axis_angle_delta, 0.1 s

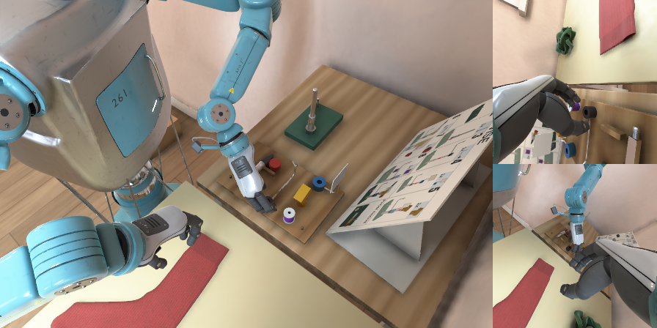R 387 -299 976, 0 0 -100, 38 93 0, 41, tips 15 19 124, 24 74 126, 6 75 125. L 475 -74 834, 37 23 -90, -53 84 0, 42, tips 15 -18 124, 24 -75 126, 7 -75 125. Base. Camera 607 -470 1507, -24 56 -79, 95 31 -7

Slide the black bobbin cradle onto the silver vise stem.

right rotation: -0.50 0.43 -0.75 0.1; gripper: 4.1; thumb: 0.0 0.0 0.0; index: 0.0 0.0 0.0; middle: 0.0 0.0 0.0
left position: 0.1 0.0 -0.7; rotation: -0.10 0.14 0.98 0.1; gripper: 4.2; thumb: 0.0 0.0 0.0; middle: 0.0 0.0 0.0
